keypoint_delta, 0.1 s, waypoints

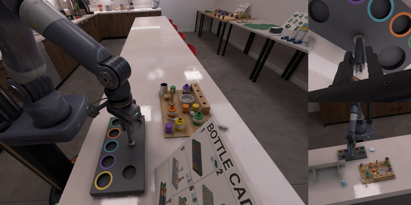R -109 382 320, 0 100 0, -81 0 59, 23. Base. Camera 508, -3 63 77, 100 4 0

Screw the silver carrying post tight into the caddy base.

R501500500505499495493499503 B500500500
